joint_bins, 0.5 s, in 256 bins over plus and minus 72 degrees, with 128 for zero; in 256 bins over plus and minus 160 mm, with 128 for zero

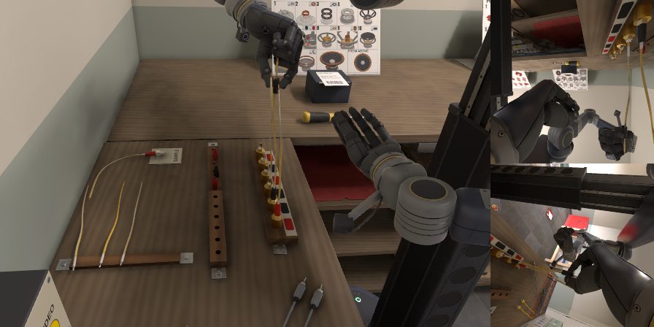R joints 62 91 -94 113 -28 67 30, 312 -56 257, 22 79 -57, -96 27 0, 0, tips 16 36 124, 16 57 125, 6 45 64, -10 42 57, -22 41 52. L joints -42 -46 20 127 106 -65 119, 201 -13 196, 34 -82 46, 48 57 66, 0, tips 15 -41 123, 22 -51 126, 4 -50 125, -12 -51 122, -27 -53 109. Torso joints 629. Base. Camera 466 542 493, -14 -82 -56, -99 15 3

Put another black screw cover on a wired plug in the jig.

89 112 113 88 113 166 92 0 128 129 128 128 127 128 128 128 127 129 128 127 128 128 127 128 128 128 128 128 128 128 0 128 128 128 128 128 128 128 128 128 128 128 128 128 128 128 128 128 128 128
